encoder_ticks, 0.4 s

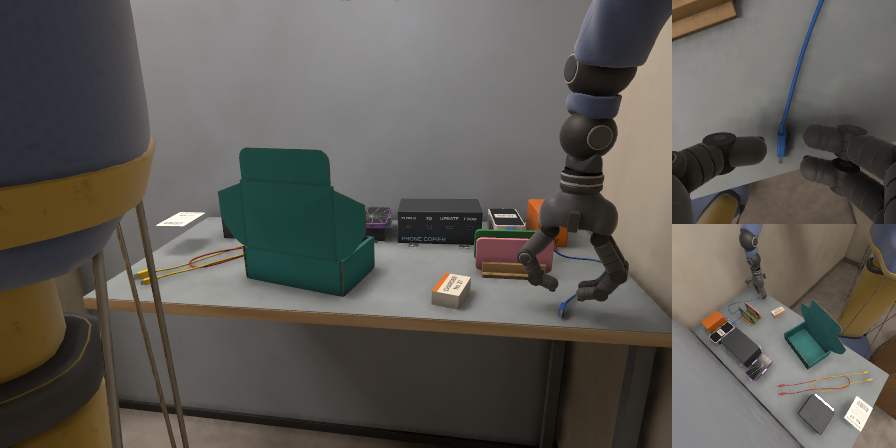R joints 72 125 -123 107 -41 -3 -148, 41 -836 37, 0 1 -100, -81 -59 -1, 28, tips 0 -26 158, 15 25 160, -15 25 160. Torso joints 845. Base. Camera -478 -249 400, 90 -31 -31, -34 -94 -5
2870,3465,649,3271,1577,2014,368,28,0,-26,158,15,25,160,-15,25,160,845,0,0,2048

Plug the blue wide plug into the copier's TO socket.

2869,3463,650,3270,1576,2014,370,28,0,-26,159,15,24,160,-15,25,160,845,0,0,2048
